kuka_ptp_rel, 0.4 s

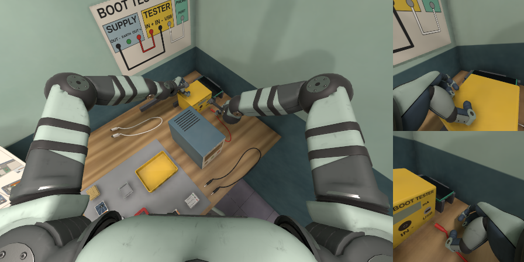R joints 99 14 42 89 35 35 34, 606 -98 841, 30 43 -85, 77 -64 -5, 14, tips 14 20 91, 14 58 92, 5 36 62, -8 34 55. L joints 98 17 42 73 5 15 -4, 682 57 898, 20 -57 -79, -97 -22 -8, 22, tips 19 -13 90, 14 -58 91, 5 -37 62, -9 -34 55. Torso joints 756. Base. Head 1 60. Camera 123 2 1472, 50 1 -87, 2 -100 0

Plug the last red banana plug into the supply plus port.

R: PTP_REL {A1 -1.37, A2 -1.32, A3 0.07, A4 -2.40, A5 -0.39, A6 -0.49, A7 -0.27}
R: GRIP(14.1)
L: PTP_REL {A1 -0.04, A2 0.00, A3 -0.01, A4 -0.08, A5 -0.03, A6 -0.06, A7 -0.01}
L: GRIP(24.4)
L: SET_thumb({thumb_x -2.1, thumb_y 0.1, thumb_z 0.3})
